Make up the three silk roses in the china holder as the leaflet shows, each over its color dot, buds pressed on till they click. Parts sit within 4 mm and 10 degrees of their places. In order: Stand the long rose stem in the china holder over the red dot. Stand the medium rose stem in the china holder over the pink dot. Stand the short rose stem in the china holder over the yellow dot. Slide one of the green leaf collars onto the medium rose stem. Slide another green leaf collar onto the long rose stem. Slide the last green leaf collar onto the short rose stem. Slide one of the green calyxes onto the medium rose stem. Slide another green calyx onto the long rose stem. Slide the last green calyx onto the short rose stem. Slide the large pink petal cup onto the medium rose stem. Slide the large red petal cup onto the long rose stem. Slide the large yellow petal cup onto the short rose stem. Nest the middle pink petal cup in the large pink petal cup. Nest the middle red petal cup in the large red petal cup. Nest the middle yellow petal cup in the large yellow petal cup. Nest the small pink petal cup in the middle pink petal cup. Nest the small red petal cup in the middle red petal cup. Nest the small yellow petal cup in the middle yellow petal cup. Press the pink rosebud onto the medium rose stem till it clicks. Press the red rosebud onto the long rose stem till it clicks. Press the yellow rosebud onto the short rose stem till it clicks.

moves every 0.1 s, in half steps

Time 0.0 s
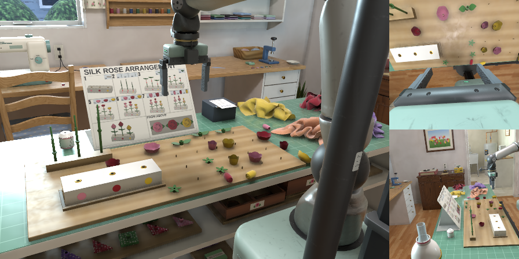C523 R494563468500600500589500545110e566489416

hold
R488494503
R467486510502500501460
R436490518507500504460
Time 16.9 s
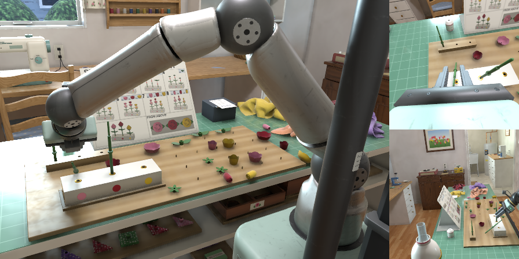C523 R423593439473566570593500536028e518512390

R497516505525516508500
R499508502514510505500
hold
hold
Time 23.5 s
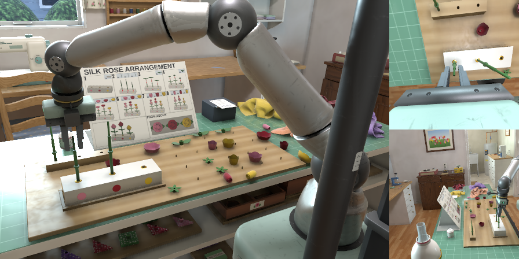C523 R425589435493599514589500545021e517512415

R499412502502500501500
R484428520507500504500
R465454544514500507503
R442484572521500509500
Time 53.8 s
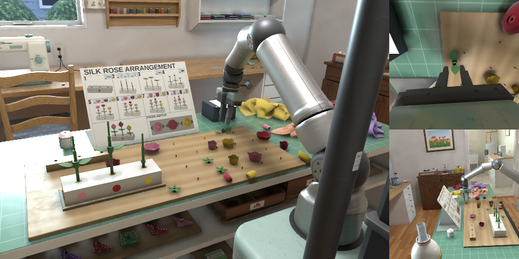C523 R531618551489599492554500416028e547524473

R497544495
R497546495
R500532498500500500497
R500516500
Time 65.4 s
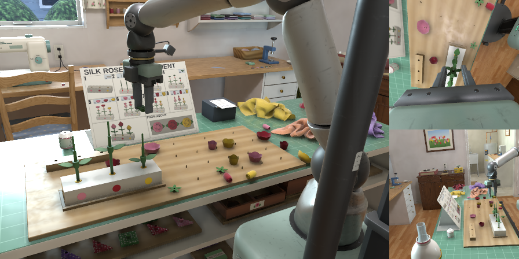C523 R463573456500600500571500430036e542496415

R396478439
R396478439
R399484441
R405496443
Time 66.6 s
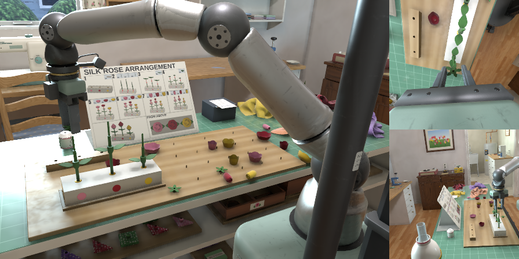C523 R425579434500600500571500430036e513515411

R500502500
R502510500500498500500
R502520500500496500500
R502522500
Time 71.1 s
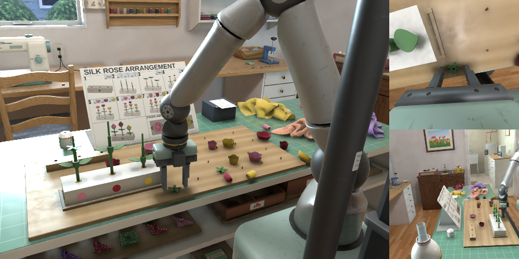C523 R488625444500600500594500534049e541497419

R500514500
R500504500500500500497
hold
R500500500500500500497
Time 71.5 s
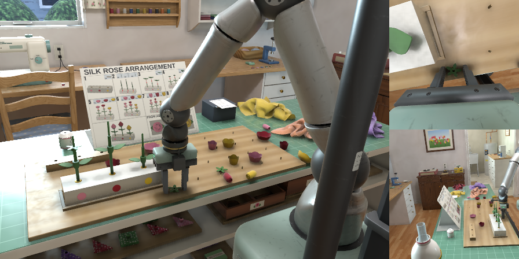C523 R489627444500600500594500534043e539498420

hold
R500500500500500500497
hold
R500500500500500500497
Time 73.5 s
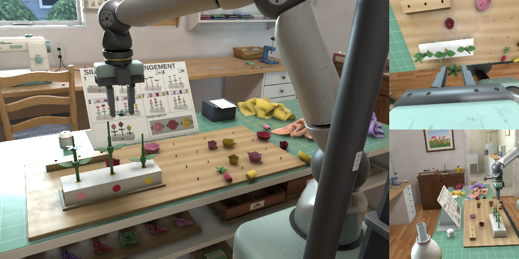C523 R453571445501600500590499544037e537498417

R453500501500496502500
R476520504500498502500
R489518499
hold
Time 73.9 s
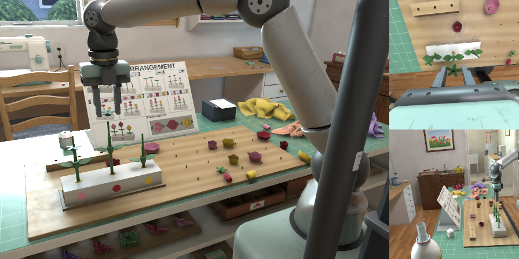C523 R446572445500600500589500546037e531502418

hold
hold
R500512500
R500522500500502500500
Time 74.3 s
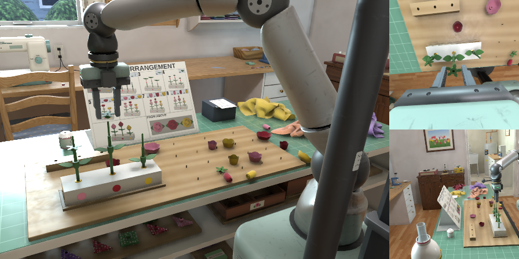C523 R446574445500600500589500545037e531502418

R500522500
R500518500500502500500
hold
R500504500
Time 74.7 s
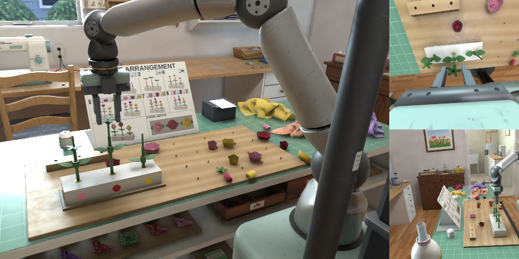C523 R446578445500600500590500544037e530502418

hold
hold
R500524500
R500544500
R500542500
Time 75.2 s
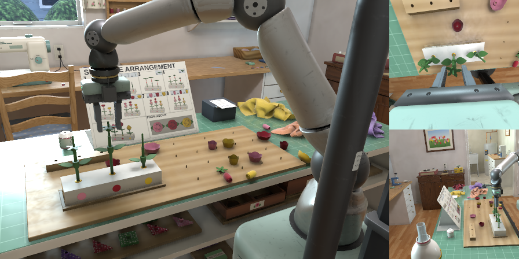C523 R446583445500600500590500544037e530503418

R500524500
R500512500
R500504500500500500510
hold
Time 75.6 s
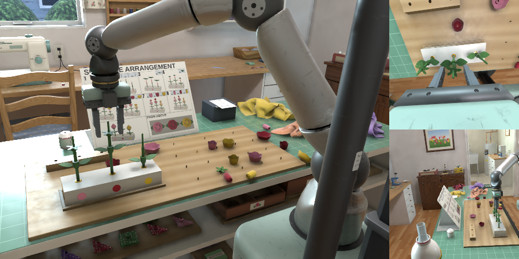C523 R446586445500600500590500544047e529503418

R500494500
R500468500
R500440502
R511436503
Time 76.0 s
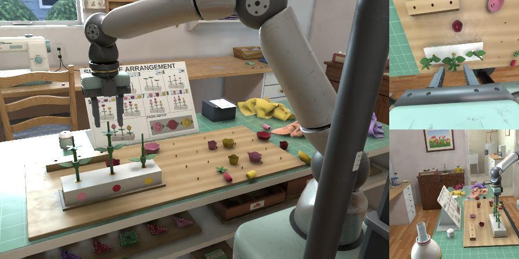C523 R446577445500600500590500544047e530502418

R525450508500498500500
R557480521500494500500
R586510532500494500500
R604532536500494500500
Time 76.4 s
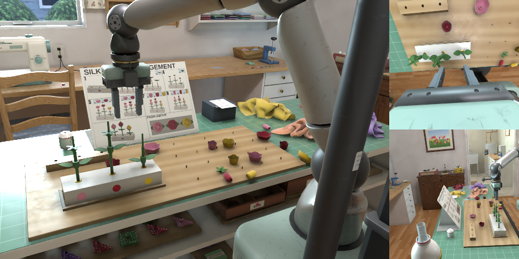C523 R460575450499600500588501547047e541497418

R608544537500492498500
R611550538500492498500
R611550538500494500500
R611550538500494500500
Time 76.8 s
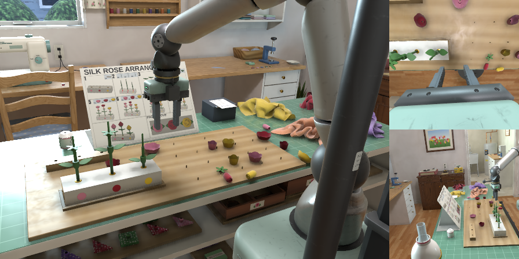C523 R485586459499600500585501552047e555491417

R609550539500494498500
R609552539500492498500
R606552538500492500500
R599556533502494500500
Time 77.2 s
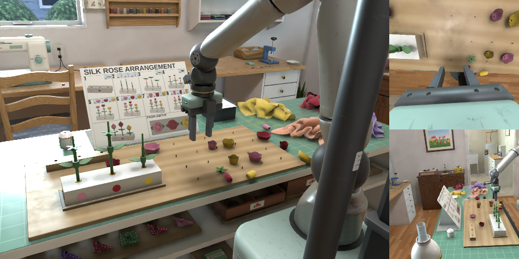C523 R509598467499600500582501557047e564489416

R586562530501494498500
R568570524500494498500
R550574519500496500500
R529566509
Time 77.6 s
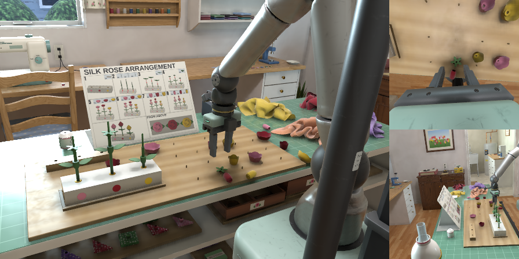C523 R522613472500600500580500560047e562490421

R513554503
R502530501
hold
R500500500
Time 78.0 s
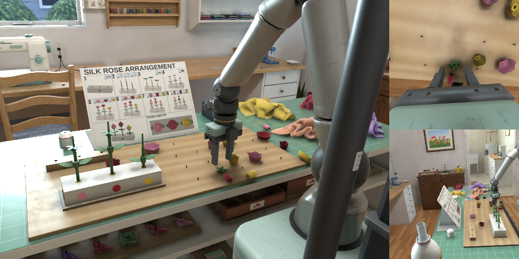C523 R523619472500600500580500560047e559492425

R500500500500498500500
hold
hold
R500522500
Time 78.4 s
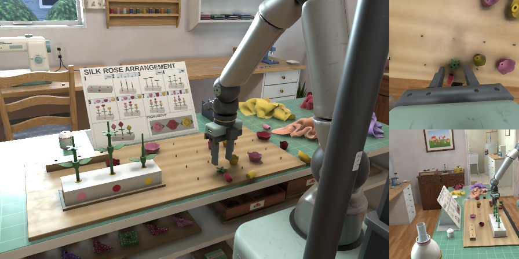C523 R523619472500600500579500561047e559492425

R500542498
R500540500500498500500
R500526500500498500497e478510510
R500514500500500500500
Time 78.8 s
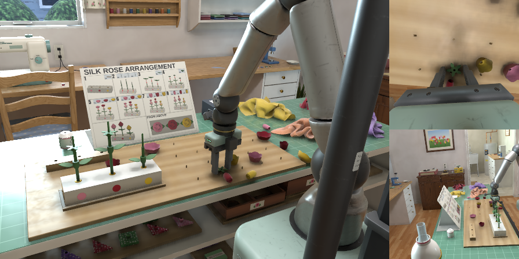C523 R523627472500600500579500561044e553494429

R498504499500500500497
hold
R500500500500500500497
hold
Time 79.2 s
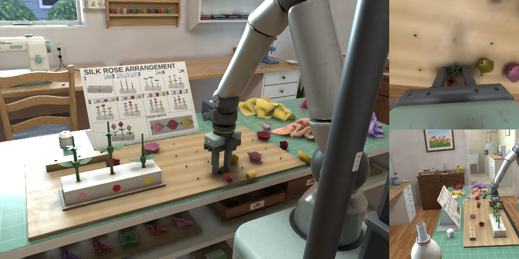C523 R523627472500600500579500561038e553495429

R500500502500500500497
hold
R500496500500500500497
R498472499
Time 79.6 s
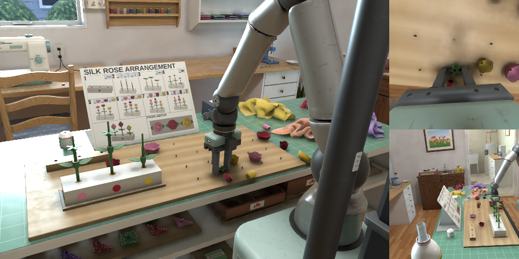C523 R523626472500600500579500561036e553495429

R491446496500498500500
R465428490500490500500
R436422481500484500500
R413426474500480500500
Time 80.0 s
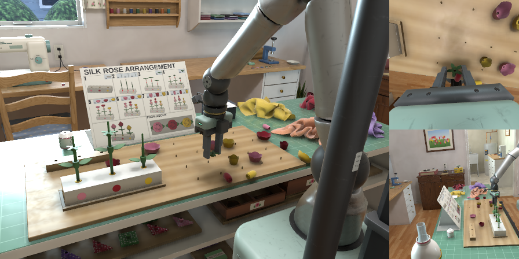C523 R513610469500600500573500568036e559491421

R402432471500478500500
R396438470500478500500
R395438468500478500500
R395440468500478500500
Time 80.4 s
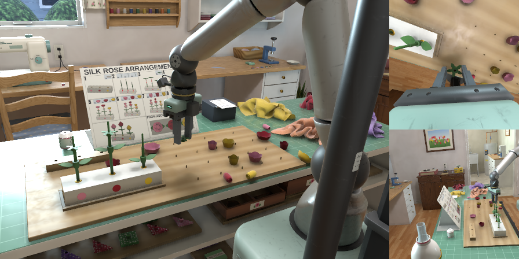C523 R490596462500600500561500579036e556492419

R395440468500478500500
R400446469500480500500
R409454473498482500500
R431476480498484500500
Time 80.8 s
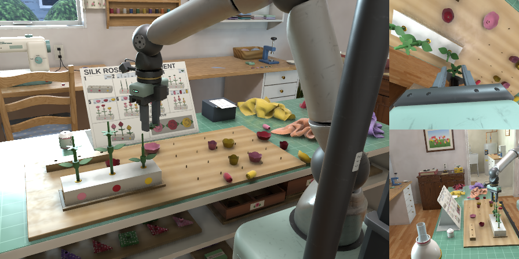C523 R471585456500600500550500587036e547495419

R455496486500488500500
R480504495
hold
R500500500
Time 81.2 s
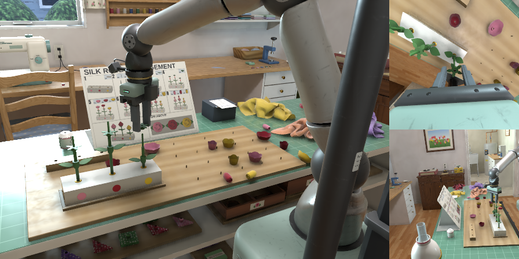C523 R465585455501600500545500589036e543496420

hold
R500502500
R500510500500502502500
R500520498500504500500
R500522498
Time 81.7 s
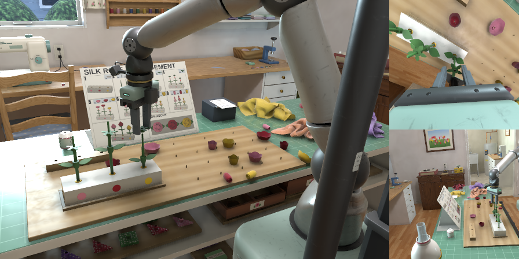C523 R465588454500600500547500588036e542497420

R500520500
R502510500
hold
hold
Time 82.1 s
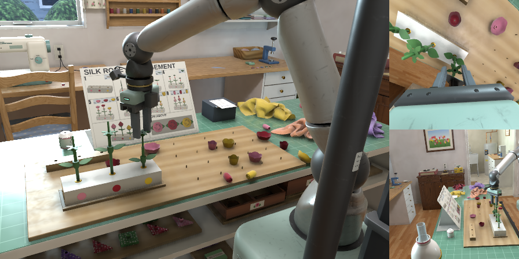C523 R465590454500600500547500588036e542497421

R500524500
R500546500
R500542500
R500524500
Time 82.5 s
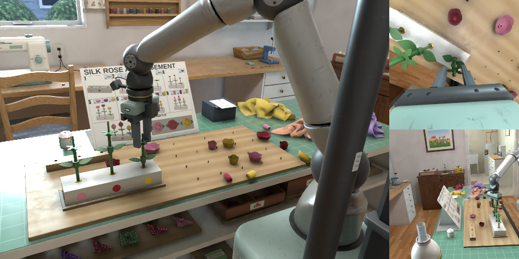C523 R465597454501600500547500588036e539498422

R500510500
R500504500500500500510
hold
hold
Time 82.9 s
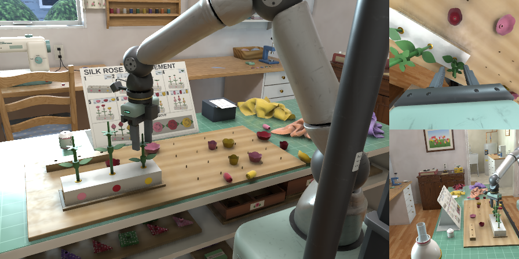C523 R465598454500600500547500588046e539499422

hold
R500494500
R500468500
R500440502
R500434510
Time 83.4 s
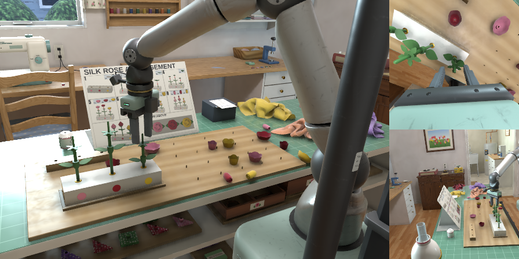C523 R465591454500600500547500588046e541497421

R500448525500502500525
R499484556500504500500
R500522584500506500500
R499548603500506500500
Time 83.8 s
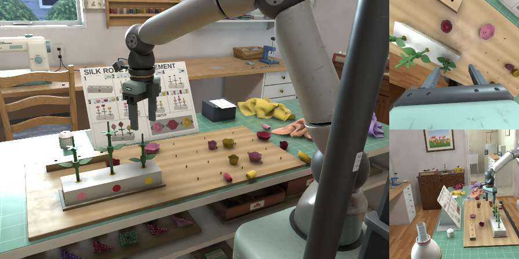C523 R465586463500600500548500588071e540499425

R501558611500504500500e455536550
R501564611500504500500
R500566609500506502500
R502566600500506502500
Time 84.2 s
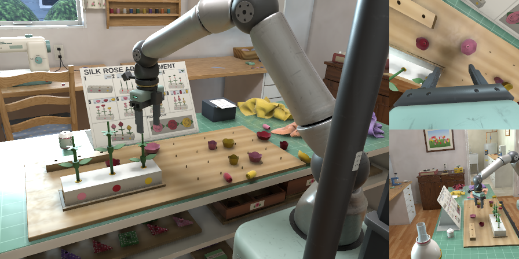C523 R465601490500600500552500585071e530508438

R502568584500504500500
R499564556502504500500
R499554529
R500528508
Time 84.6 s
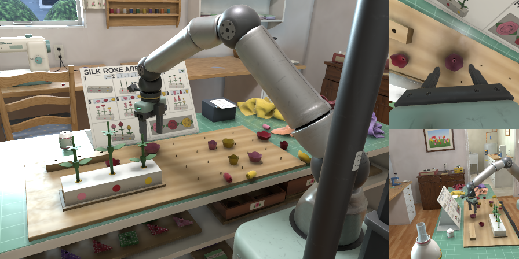C523 R465614503500600500555500584071e525517447

R500508502
hold
R500500500
R500504500
